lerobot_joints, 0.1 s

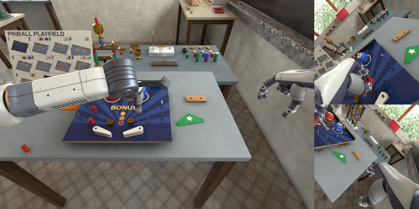R joints 55 116 -48 128 99 -53 14, 382 -436 1007, 0 0 -100, 99 10 0, 67, tips 15 5 125, 24 88 126, 6 88 125, -10 40 66, -21 39 60. L joints 87 19 -84 106 53 -85 74, 531 -41 934, 0 0 -100, -97 22 0, 4, tips 16 -32 124, 17 -58 126, 7 -45 63, -10 -42 56, -22 -41 51. Torso joints 614. Base. Head -13 44. Camera 130 -18 1329, 70 -16 -70, -22 -98 0
{"right_j1.pos": 54.8, "right_j2.pos": 115.7, "right_j3.pos": -47.7, "right_j4.pos": 127.6, "right_j5.pos": 98.7, "right_j6.pos": -52.6, "right_j7.pos": 14.3, "right_grip.pos": 70, "right_thumb_x.pos": 14.9, "right_thumb_y.pos": 5.4, "right_thumb_z.pos": 124.6, "right_index_x.pos": 23.9, "right_index_y.pos": 88.0, "right_index_z.pos": 125.7, "right_middle_x.pos": 6.2, "right_middle_y.pos": 87.7, "right_middle_z.pos": 125.1, "right_ring_x.pos": -9.8, "right_ring_y.pos": 40.0, "right_ring_z.pos": 66.0, "right_little_x.pos": -21.4, "right_little_y.pos": 38.7, "right_little_z.pos": 59.7, "left_j1.pos": 87.2, "left_j2.pos": 18.7, "left_j3.pos": -84.5, "left_j4.pos": 106.3, "left_j5.pos": 53.1, "left_j6.pos": -84.9, "left_j7.pos": 74.5, "left_grip.pos": 4, "left_thumb_x.pos": 16.0, "left_thumb_y.pos": -32.4, "left_thumb_z.pos": 124.3, "left_index_x.pos": 17.0, "left_index_y.pos": -58.3, "left_index_z.pos": 126.0, "left_middle_x.pos": 6.8, "left_middle_y.pos": -45.0, "left_middle_z.pos": 63.0, "left_ring_x.pos": -10.4, "left_ring_y.pos": -41.9, "left_ring_z.pos": 56.4, "left_little_x.pos": -21.8, "left_little_y.pos": -41.4, "left_little_z.pos": 51.2, "t1.pos": 614.0, "forward.pos": 0.0, "left.pos": 0.0, "turn_left.pos": 0.0, "pan.pos": -12.7, "tilt.pos": 44.0}

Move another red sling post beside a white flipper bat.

{"right_j1.pos": 54.8, "right_j2.pos": 115.6, "right_j3.pos": -47.6, "right_j4.pos": 127.8, "right_j5.pos": 98.6, "right_j6.pos": -52.6, "right_j7.pos": 14.5, "right_grip.pos": 71, "right_thumb_x.pos": 14.9, "right_thumb_y.pos": 5.1, "right_thumb_z.pos": 124.6, "right_index_x.pos": 23.8, "right_index_y.pos": 88.0, "right_index_z.pos": 125.7, "right_middle_x.pos": 6.2, "right_middle_y.pos": 87.8, "right_middle_z.pos": 125.0, "right_ring_x.pos": -9.8, "right_ring_y.pos": 39.9, "right_ring_z.pos": 66.0, "right_little_x.pos": -21.0, "right_little_y.pos": 38.8, "right_little_z.pos": 59.0, "left_j1.pos": 86.0, "left_j2.pos": 14.2, "left_j3.pos": -85.3, "left_j4.pos": 105.2, "left_j5.pos": 51.1, "left_j6.pos": -86.3, "left_j7.pos": 77.5, "left_grip.pos": 0, "left_thumb_x.pos": 16.9, "left_thumb_y.pos": -46.4, "left_thumb_z.pos": 120.1, "left_index_x.pos": 18.7, "left_index_y.pos": -43.3, "left_index_z.pos": 120.6, "left_middle_x.pos": 6.8, "left_middle_y.pos": -45.1, "left_middle_z.pos": 63.0, "left_ring_x.pos": -10.6, "left_ring_y.pos": -42.2, "left_ring_z.pos": 56.1, "left_little_x.pos": -21.3, "left_little_y.pos": -41.1, "left_little_z.pos": 51.8, "t1.pos": 614.0, "forward.pos": 0.0, "left.pos": 0.2, "turn_left.pos": 0.0, "pan.pos": -12.7, "tilt.pos": 44.0}
